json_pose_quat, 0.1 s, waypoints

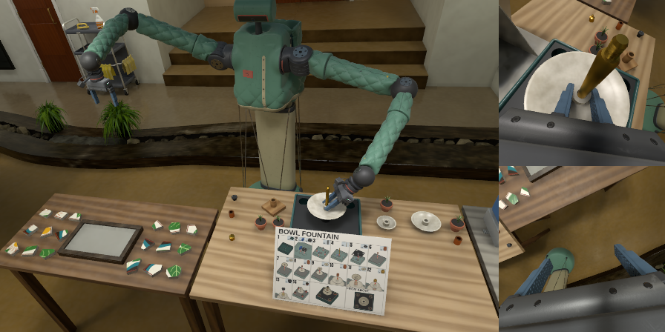R 701 -575 543, 0 0 -100, 0 -100 0, 110. L 725 531 171, 30 -64 -71, -91 -42 0, 29. Base. Camera 1815 702 1263, -71 -34 -62, -37 92 -9
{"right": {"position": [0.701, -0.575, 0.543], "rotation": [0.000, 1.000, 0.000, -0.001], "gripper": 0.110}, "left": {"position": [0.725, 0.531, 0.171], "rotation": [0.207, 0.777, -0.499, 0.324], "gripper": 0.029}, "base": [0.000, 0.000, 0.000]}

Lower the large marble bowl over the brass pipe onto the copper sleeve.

{"right": {"position": [0.700, -0.575, 0.543], "rotation": [0.000, 1.000, 0.000, 0.000]}, "left": {"position": [0.724, 0.531, 0.160], "rotation": [0.206, 0.777, -0.498, 0.324], "gripper": 0.019}}
